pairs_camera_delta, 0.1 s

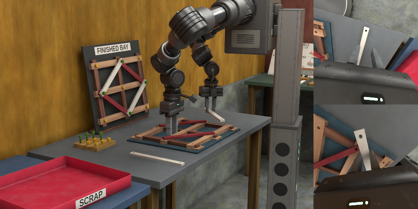R 266 28 2459, 0 98 21, 98 -4 20, 22. L 58 102 1900, 0 98 21, -52 18 -83, 33. Base. Camera 1432, 0 -98 -21

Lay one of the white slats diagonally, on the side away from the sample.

R: position x=-22 y=+13 z=-37 rotation rx=+0.0 ry=+5.9 rz=+1.2 grip=-22 | L: position x=+0 y=+0 z=+0 | base forward=+0 left=+0 turn_left=+0.0
